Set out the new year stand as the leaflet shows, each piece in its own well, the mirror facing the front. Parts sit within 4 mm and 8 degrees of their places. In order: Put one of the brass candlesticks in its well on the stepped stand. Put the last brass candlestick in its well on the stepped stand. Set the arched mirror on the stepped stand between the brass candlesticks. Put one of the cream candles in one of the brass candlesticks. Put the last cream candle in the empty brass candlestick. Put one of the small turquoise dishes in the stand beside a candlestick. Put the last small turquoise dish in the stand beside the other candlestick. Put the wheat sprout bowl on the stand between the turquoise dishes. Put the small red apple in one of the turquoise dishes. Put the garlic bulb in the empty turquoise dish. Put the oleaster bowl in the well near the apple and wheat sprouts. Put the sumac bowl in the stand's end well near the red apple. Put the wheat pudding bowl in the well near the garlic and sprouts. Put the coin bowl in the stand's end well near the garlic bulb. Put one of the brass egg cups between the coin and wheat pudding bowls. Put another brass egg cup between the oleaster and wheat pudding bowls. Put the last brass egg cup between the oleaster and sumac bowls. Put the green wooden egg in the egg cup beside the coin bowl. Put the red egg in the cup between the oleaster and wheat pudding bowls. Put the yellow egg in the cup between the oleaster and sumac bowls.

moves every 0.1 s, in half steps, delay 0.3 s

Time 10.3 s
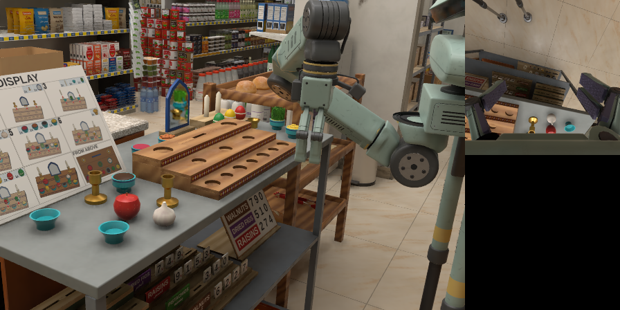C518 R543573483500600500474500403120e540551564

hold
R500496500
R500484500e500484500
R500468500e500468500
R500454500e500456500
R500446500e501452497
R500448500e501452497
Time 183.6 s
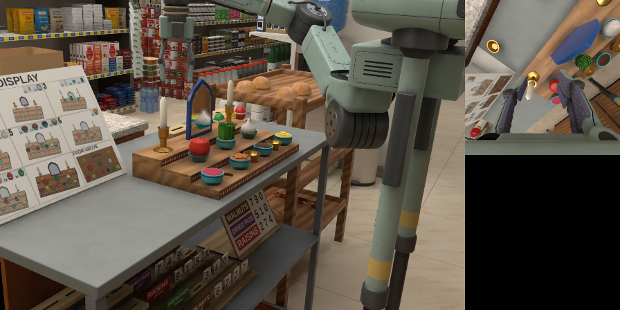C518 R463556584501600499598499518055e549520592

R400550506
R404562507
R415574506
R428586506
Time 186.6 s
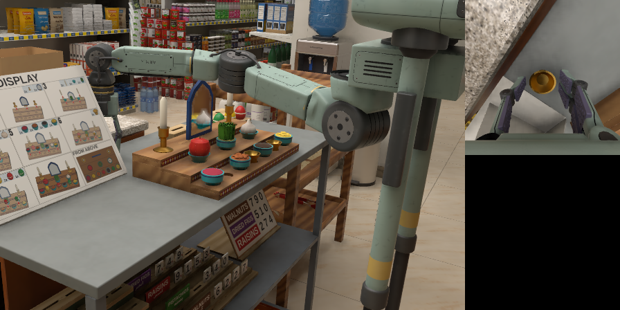C518 R416609587501600500598499518061e506551578

hold
hold
hold
R500500500500500500495
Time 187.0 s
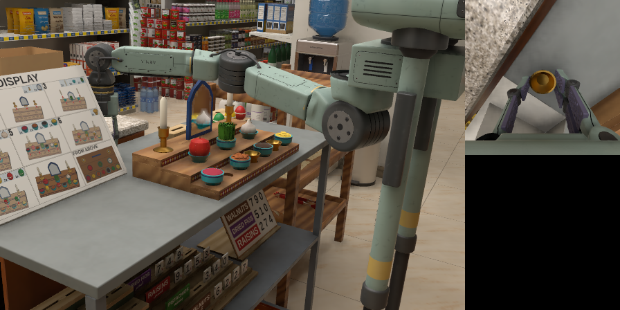C518 R416609587501600500598499518045e506551578

R500492500
R500480500
R502458499
R504434498
R509410496
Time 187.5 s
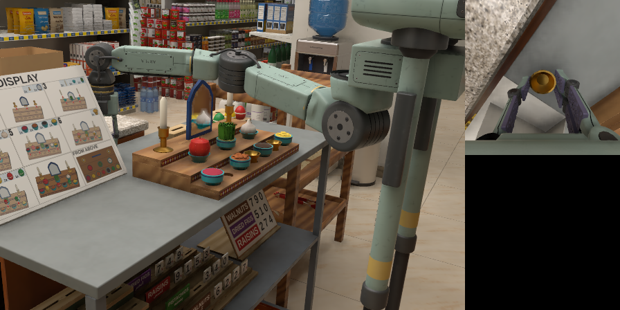C518 R416608587501600500598499518044e506551578

R515396493
R524390491
R534394487
R543398483
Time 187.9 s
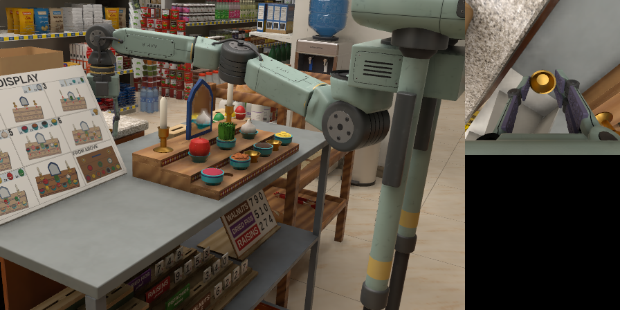C518 R418593587500600500598500518044e506545577

R554404478
R564414473
R575424468
R584436466
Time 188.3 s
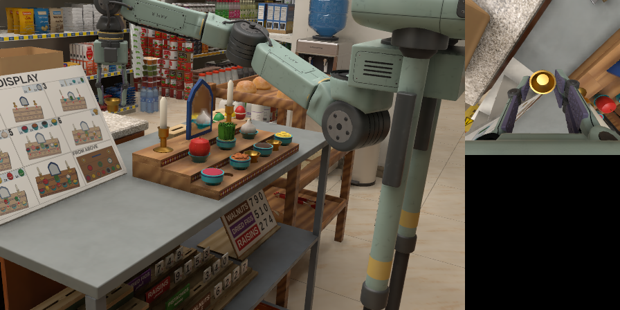C518 R425571584500600500598500518044e512533577

R591448463
R596458460e578482535
R602468458
R604478457
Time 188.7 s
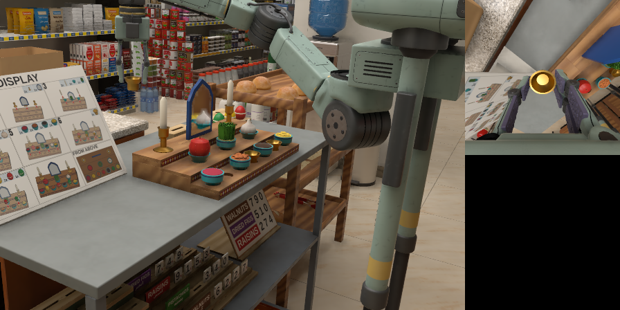C518 R441555577500600501598500518044e526522582

R602488458e575502529
R604500457e569522536
R602512458e570522532
R600526459e573518526
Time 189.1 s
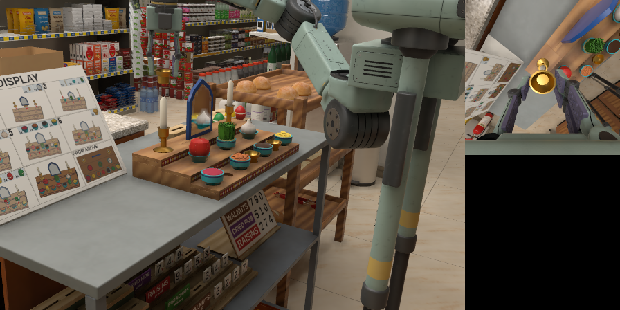C518 R463549568499600501598500518044e543518589

R596540460
R584558464
R574576469
R559590475
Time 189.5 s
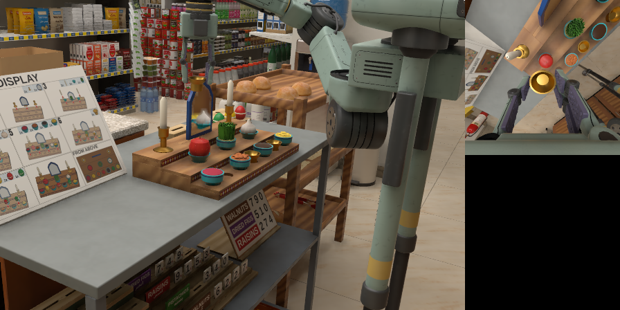C518 R484553559499600501598500518044e559521595

R546600481
R531604486e525550521
R522606490e516554521
R515600493498500501500
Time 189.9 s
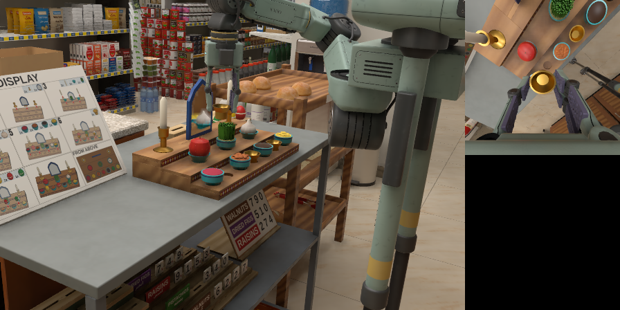C518 R499570553500600501598500518044e572527599

R507582497
R504562498
R502540499
R500522500
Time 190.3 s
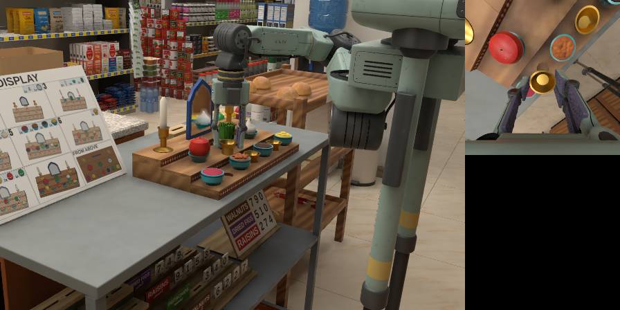C518 R503591551500600500598500518044e576537603

R500512500
R500506500
R500504500
hold
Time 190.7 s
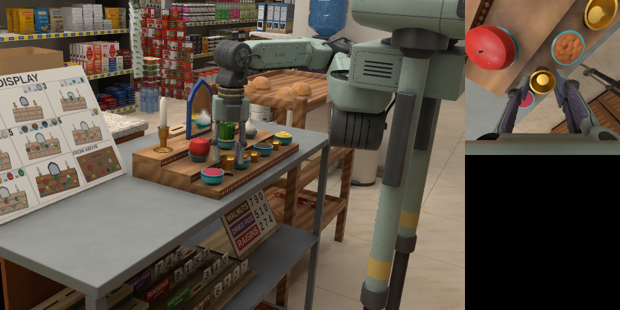C518 R503599551500600499598500518044e576541604

hold
R500498500
R500504500
R498514501
R498520501
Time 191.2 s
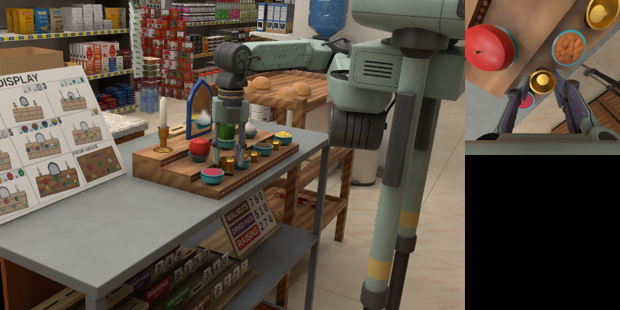C518 R503600551500600499598500518044e576542604

R498518501
R500514500
R500510500
R500504500
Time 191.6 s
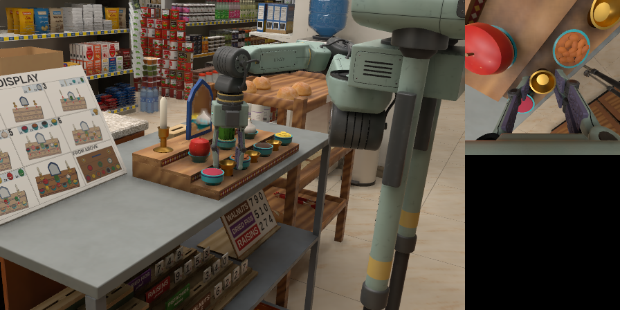C518 R503603551500600499598500518044e576543605

hold
hold
R500500500500500500511
hold
hold
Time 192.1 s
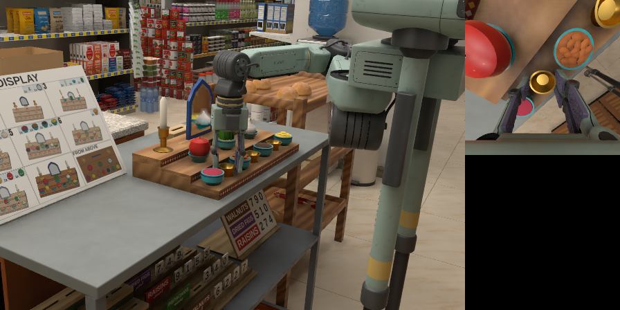C518 R503605551500600499598500518044e576543605

hold
hold
hold
R500490500
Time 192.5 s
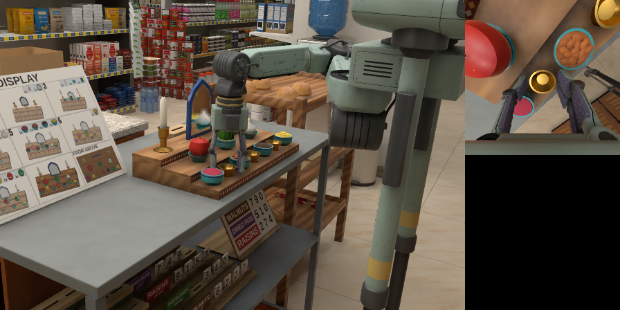C518 R503605551500600499598500518055e576543605

R500472500
R500452500
R500438500e501478493
R500430500e501476493
R500430500e500474491
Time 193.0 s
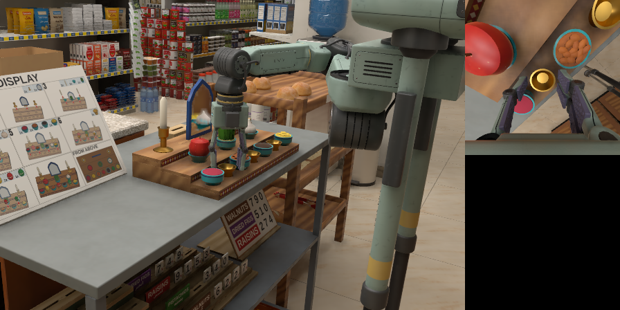C518 R503602551500600500598500518055e576542604

R500434500e498474492
R500446500
R500462500
R500484500
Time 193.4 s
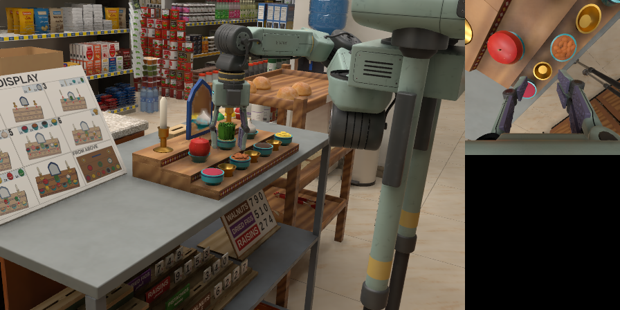C518 R503588551500600500598500518055e577537603

hold
hold
hold
B500499500
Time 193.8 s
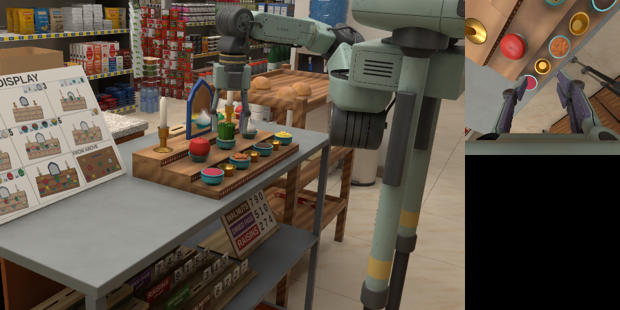C518 R503579551500600500598500518055e577533602

B501496500
B502490500
B503482500
B504475500
B505470500
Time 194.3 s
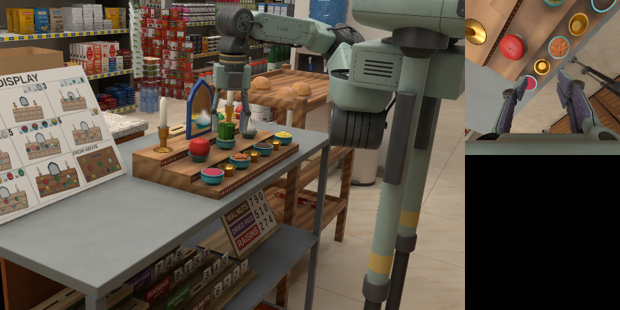C518 R503580552500600500598500518055e577533602

B506465500
B506461501
B506459501
B507460500
